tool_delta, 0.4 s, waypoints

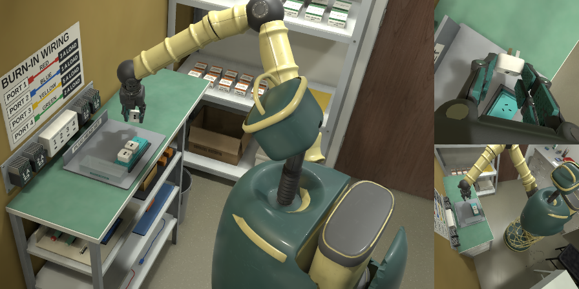R -200 1104 1495, 1 95 31, 100 0 -5, 41. Base. Camera 1203, 6 63 77, 100 -9 0

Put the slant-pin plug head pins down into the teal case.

R489507486499466508460 B500500500
